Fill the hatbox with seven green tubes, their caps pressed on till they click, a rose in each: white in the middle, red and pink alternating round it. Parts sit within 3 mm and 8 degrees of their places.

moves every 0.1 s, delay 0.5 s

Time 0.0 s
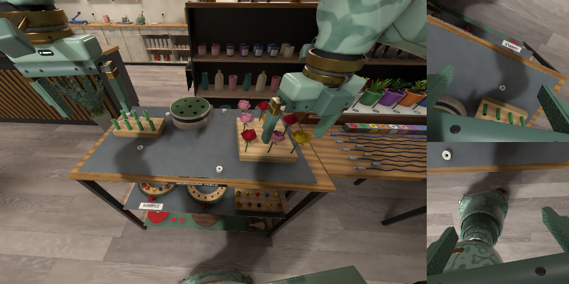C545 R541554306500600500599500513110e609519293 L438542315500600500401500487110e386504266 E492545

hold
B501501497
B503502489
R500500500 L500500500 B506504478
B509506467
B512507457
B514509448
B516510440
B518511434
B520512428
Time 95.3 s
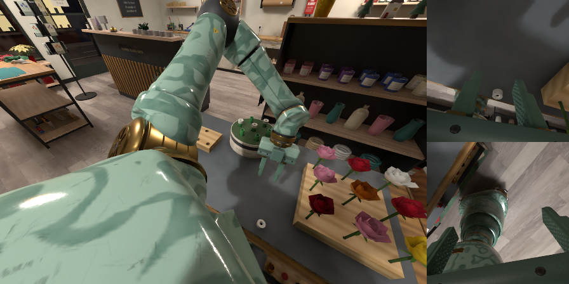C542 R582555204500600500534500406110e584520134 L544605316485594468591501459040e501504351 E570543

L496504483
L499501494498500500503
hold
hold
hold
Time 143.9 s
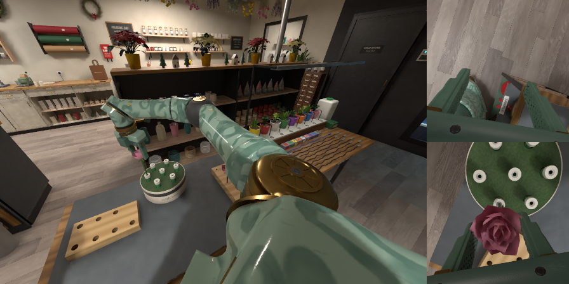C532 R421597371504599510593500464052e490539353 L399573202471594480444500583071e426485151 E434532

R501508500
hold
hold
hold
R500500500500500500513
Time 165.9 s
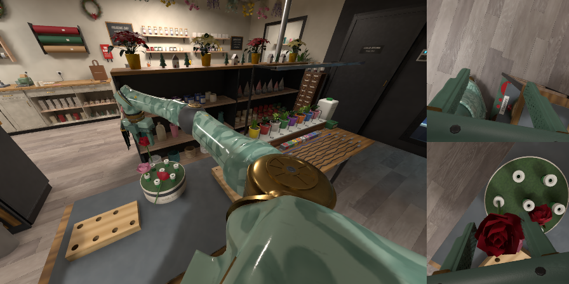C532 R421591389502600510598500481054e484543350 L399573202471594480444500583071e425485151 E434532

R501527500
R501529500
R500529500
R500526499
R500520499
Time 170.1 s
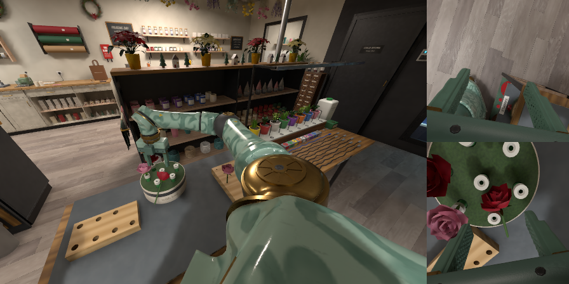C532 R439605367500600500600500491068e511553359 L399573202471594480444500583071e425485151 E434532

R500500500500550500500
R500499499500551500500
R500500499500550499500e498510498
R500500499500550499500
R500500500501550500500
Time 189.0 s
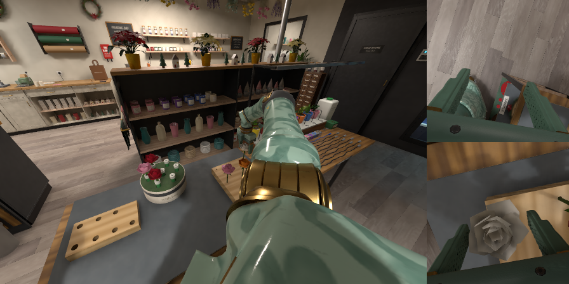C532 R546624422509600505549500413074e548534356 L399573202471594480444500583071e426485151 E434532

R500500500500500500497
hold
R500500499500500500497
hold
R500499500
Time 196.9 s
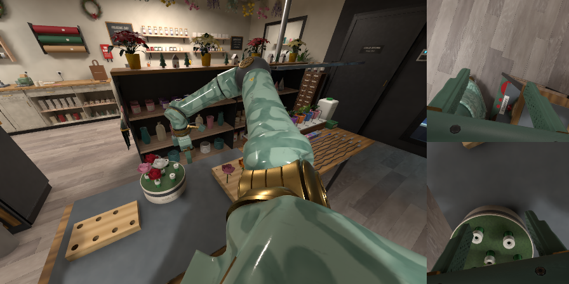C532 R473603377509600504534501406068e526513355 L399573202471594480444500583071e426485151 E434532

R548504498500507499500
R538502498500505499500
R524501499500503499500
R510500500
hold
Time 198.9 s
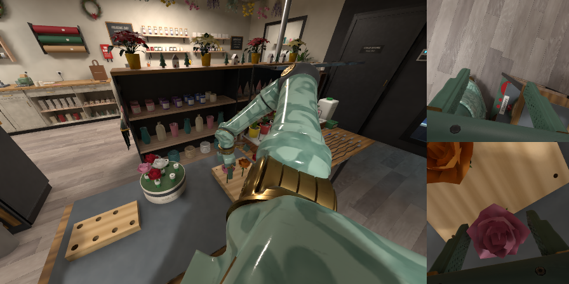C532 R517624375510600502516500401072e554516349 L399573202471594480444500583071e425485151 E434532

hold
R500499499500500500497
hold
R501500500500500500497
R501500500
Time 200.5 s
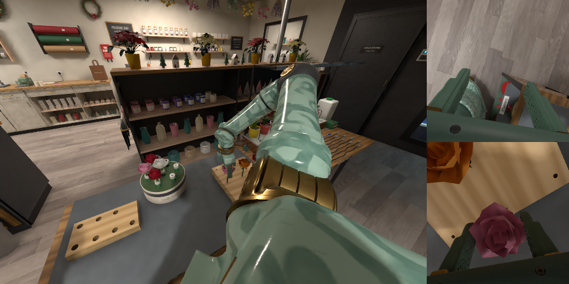C532 R517624375510599501516500401056e554516349 L399573202471594480444500583071e425485151 E434532

R460470496
R449482495
R445489495
R444491495
R444491495
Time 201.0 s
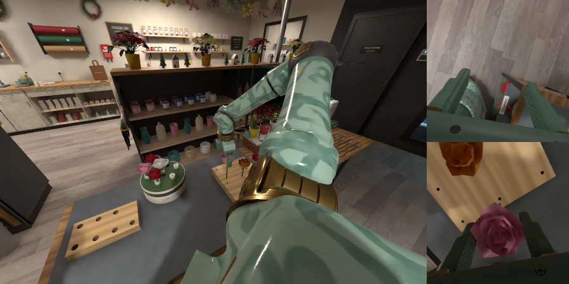C532 R515607375510599502516500401055e556506343 L399573202471594480444500583071e425485151 E434532

R445491496
R444491496
R444492495
R446492495500500502500
R456493496
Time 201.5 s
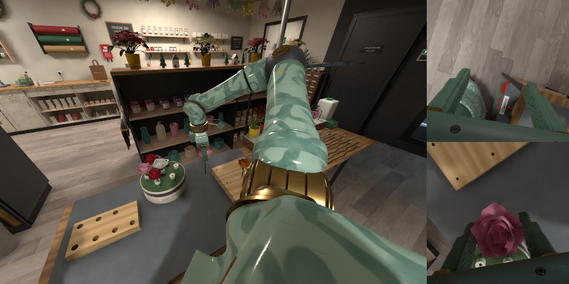C532 R486596372511599502516500401054e543507349 L399573202471594480444500583071e425485151 E434532

R468495497
R483497499
hold
hold
hold
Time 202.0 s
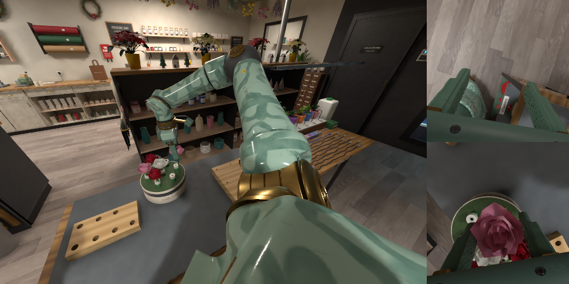C532 R458592370511599501516500401054e518507351 L399573202471594480444500583071e426485151 E434532

R500506501501500501500
R499512502501500502500
R500514502
R501514501
R501519500
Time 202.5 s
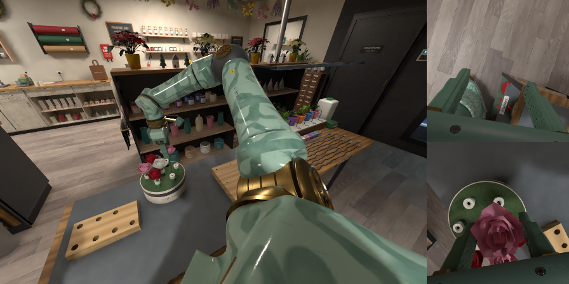C532 R451591369510599501516500401054e510507350 L399573202471594480444500583071e425485151 E434532

R500523499
R500527500
R500529500
R500528500
R500525500
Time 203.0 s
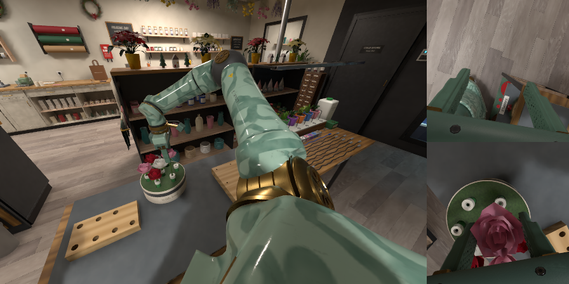C532 R451598370508600502516501401054e509509351 L399573202471594480444500583071e425485151 E434532

R500519500
R500513500
R501506500
hold
hold
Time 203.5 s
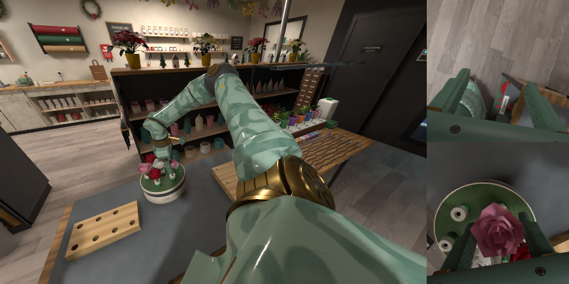C532 R451613370508600502516501401054e505516353 L399573202471594480444500583071e426485151 E434532

hold
R500501500500500500511
hold
hold
hold
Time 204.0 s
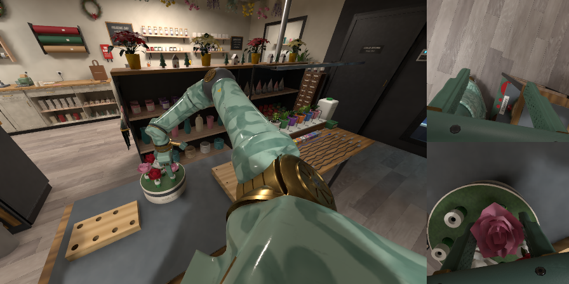C532 R451618370508600502516501401054e503519354 L399573202471594480444500583071e425485151 E434532

R500492499
R500479499
R505467499
R515461498500501499500
R529468497500502498503
R545486497500502497503
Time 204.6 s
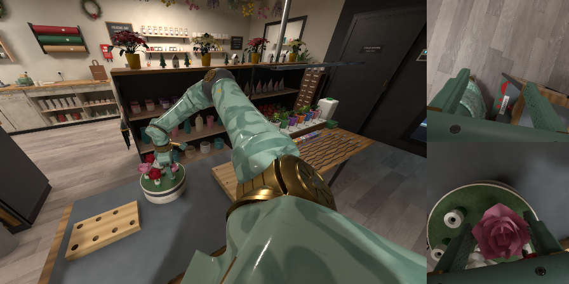C532 R451618370508600502516501401065e503520354 L399573202471594480444500583071e425485151 E434532

R555500496500503497500
R558504495500503497500
R559504495500503497500
R558504494500503497500
R558505494500503497503
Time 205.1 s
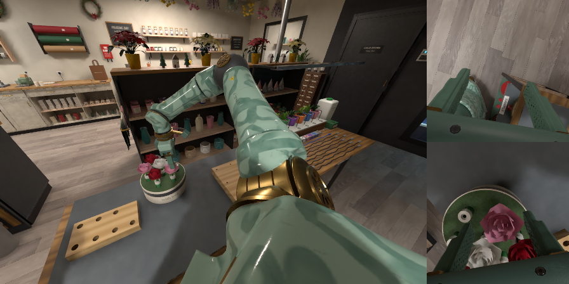C532 R457603369509600502515501401068e513511353 L399573202471594480444500583071e426485151 E434532

R559504495500503496500
R559503495500503496500
R559503495500503496500
R559503495500503497500
R559503495500503497500
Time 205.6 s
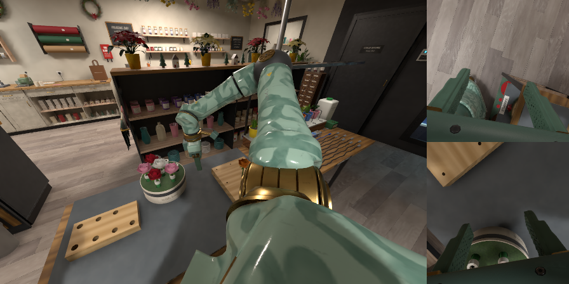C532 R487603367512599502509501400068e539509351 L399573202471594480444500583071e425485151 E434532

R559503495500503497503
R558503495500503496500
R551502496500503497500
R540502497500502498500
R526501498500502498500
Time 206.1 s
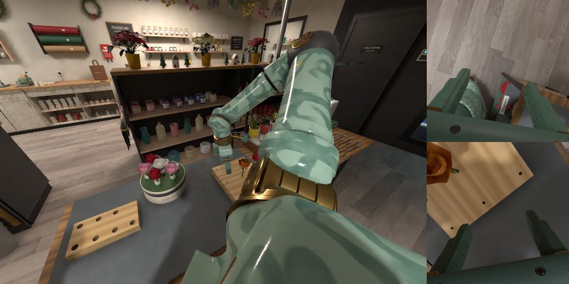C532 R517605364517599501504500400071e554500340 L399573202471594480444500583071e425485151 E434532

R511500499
R502499500500500499500
hold
hold
R503511500
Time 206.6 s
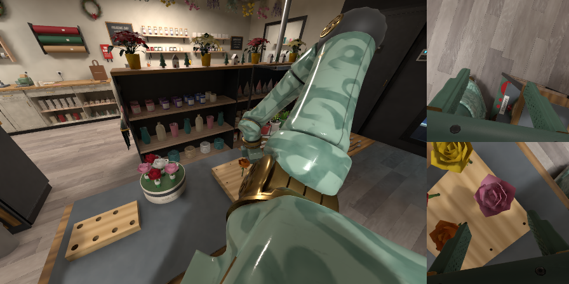C532 R543607362520598500499500400074e562495330 L399573202471594480444500583071e425485151 E434532

R505521500
R506527501
R506528500
R506526499
R506521500
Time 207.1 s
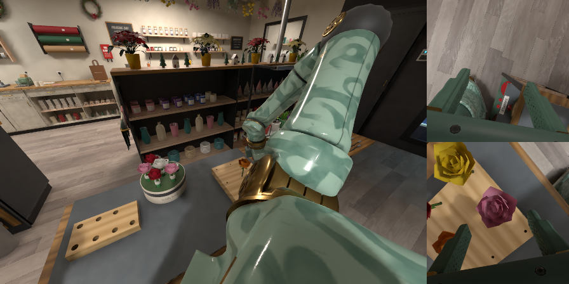C532 R547607362522598500498500400074e562494329 L399573202471594480444500583071e425485151 E434532

R503512500
hold
hold
R500499499500500500497
hold
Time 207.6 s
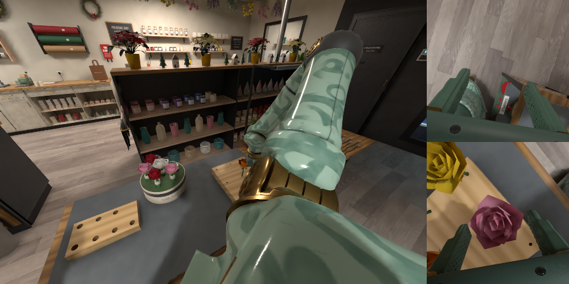C532 R550619362522598499498500400074e561503337 L399573202471594480444500583071e425485151 E434532

hold
R500500500500500500497
hold
R500500500500500500497
hold
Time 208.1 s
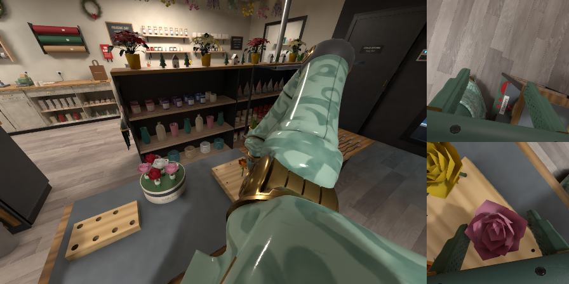C532 R551624362522598500498500400072e561505339 L399573202471594480444500583071e425485151 E434532

R500499500500500500497
hold
R500500500500500500497
hold
hold
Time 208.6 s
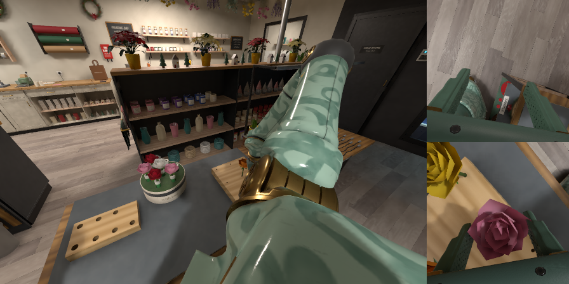C532 R551624362522598500498500400065e561505339 L399573202471594480444500583071e425485151 E434532

hold
hold
R501497500500500500497
R501487500500500500496
R500474499500500500509e505483484
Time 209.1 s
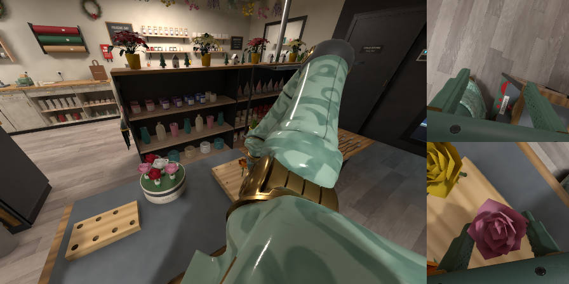C532 R551624362522598500498500400060e561505339 L399573202471594480444500583071e425485151 E434532

R499460499500500500497e506475475
R496453500500498500500
R482459505500493500500
R466469511500488500500
R455482515499485500500
R450491516499483500500
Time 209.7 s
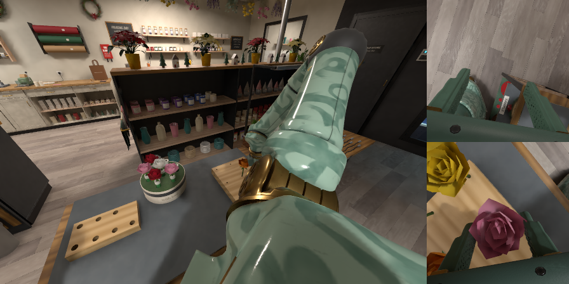C532 R551616362522598500498500400057e562501335 L399573202471594480444500583071e425485151 E434532

R448496516500482500500
R448496515500482501500
R448495515500482501500
R448495516500482501500
R448496516500482501500
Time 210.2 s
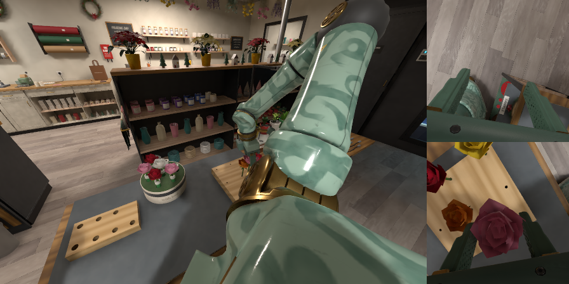C532 R536599367522597504517500401055e559492329 L399573202471594480444500583071e425485151 E434532

R448496516501482501500
R448495516501482500500
R449495516500482500500
R449495516500482501500
R448495517501482501500
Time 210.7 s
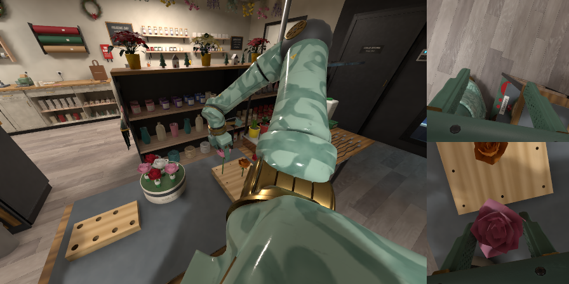C532 R510597374520598510546499411055e547497341 L399573202471594480444500583071e425485151 E434532

R448495517501481501500
R448495516500481501500
R448495516500482501500
R448494516501482501500
R449494516501482501500
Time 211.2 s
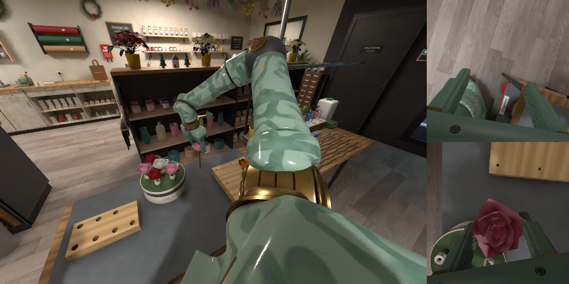C532 R480595383515598516575499434055e530503349 L399573202471594480444500583071e425485151 E434532

R452495515501482501500
R460496512501485501500
R472497509501490501500
R486498506501495501500
R496498503
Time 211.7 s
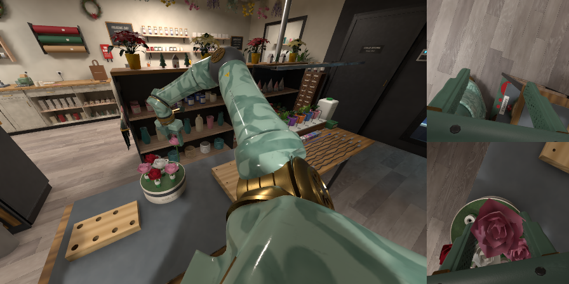C532 R452593392509598520593499462055e508508350 L399573202471594480444500583071e425485151 E434532

hold
R500499500
R500501500
R499507500
R499513500501500500500
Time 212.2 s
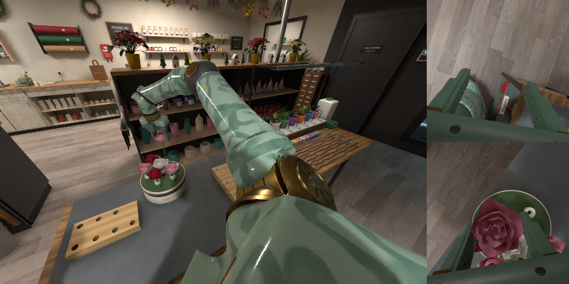C532 R436592396504598521598500481055e493515348 L399573202471594480444500583071e426485151 E434532

R500517500
R500519500
R500526500
R500532500
R501534500
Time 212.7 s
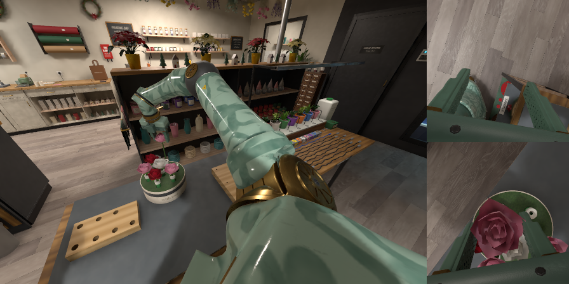C532 R436594397504598522598500481055e492515349 L399573202471594480444500583071e425485151 E434532

R501532500
R500525500
R500516500
R500508500
hold
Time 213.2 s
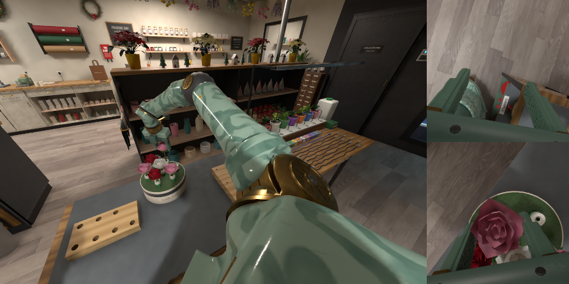C532 R436608397504597522598500481055e490522350 L399573202471594480444500583071e425485151 E434532

hold
hold
R500500500500500500510
hold
hold
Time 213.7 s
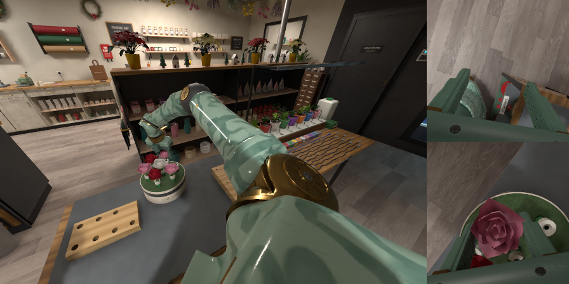C532 R436617397504597522598500481055e487528350 L399573202471594480444500583071e425485151 E434532

hold
R501497499
R501487499
R501475500
R506464500500501500500
R515461499500503500500
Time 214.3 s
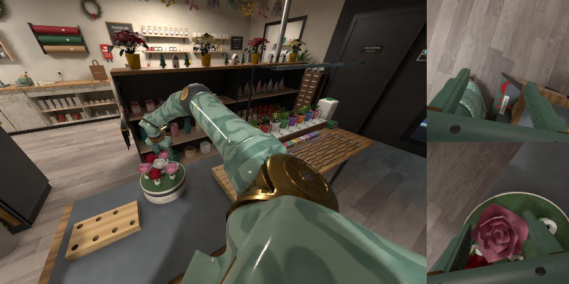C532 R436618397504597522598500481065e487529350 L399573202471594480444500583071e425485151 E434532

R532474499499506500500
R547492500498509500503e541486510
R553502501498511500500
R554504501498512500500
R554503499498511500500
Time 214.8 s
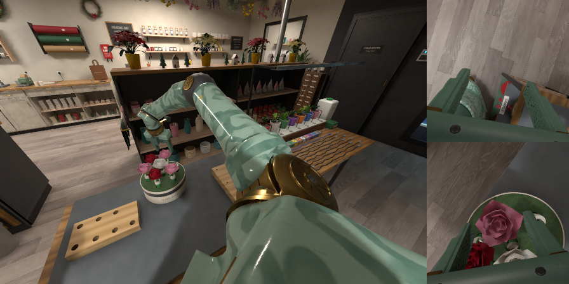C532 R437606397504597523598501480065e490522350 L399573202471594480444500583071e426485151 E434532

R554503499498511500500
R555503499498511500500
R554503500498511500500
R554503500498511500500
R554503499498511500503
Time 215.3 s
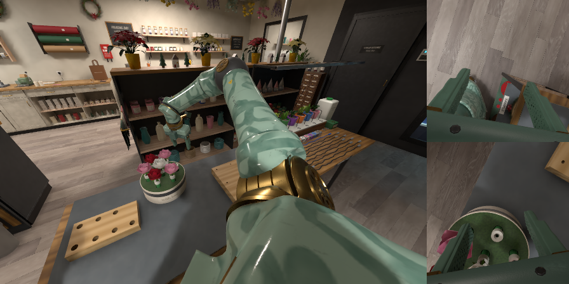C532 R462602397507598519593501463068e511513353 L399573202471594480444500583071e426485151 E434532

R554504499499512500500
R555503500499512500500
R555502500498511500500
R555502501499511500500
R554502501499511500500
